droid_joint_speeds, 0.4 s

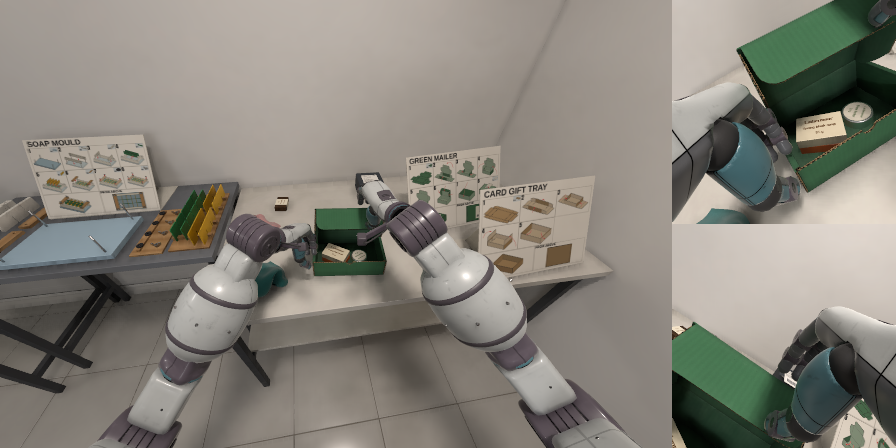R joints 54 27 -33 125 7 -68 33, 736 -48 996, 52 14 -84, 81 22 54, 52, tips 20 20 154, 30 93 154, 6 93 154. L joints 41 22 -16 124 24 -87 29, 655 120 870, 4 -23 -97, -99 8 -6, 31, tips 22 -32 153, 30 -84 154, 5 -84 154. Torso joints 446. Base. Head 4 42. Camera 211 5 1409, 75 5 -66, 7 -100 0

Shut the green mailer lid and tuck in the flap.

[0.28, -0.09, -0.03, -0.19, 0.45, -0.63, -0.11, 0.57, 0.002, 0.010, -0.002, -0.001, -0.003, 0.000, 0.000, 0.000, 0.000, 0.00, 0.00, 0.00, 0.00, 0.00, 0.00, 0.00, 0.68, 0.000, 0.000, 0.000, 0.000, 0.000, 0.000, 0.000, 0.000, 0.000, 0.000, 0.000, 0.000, 0.000, 0.00, 0.00]
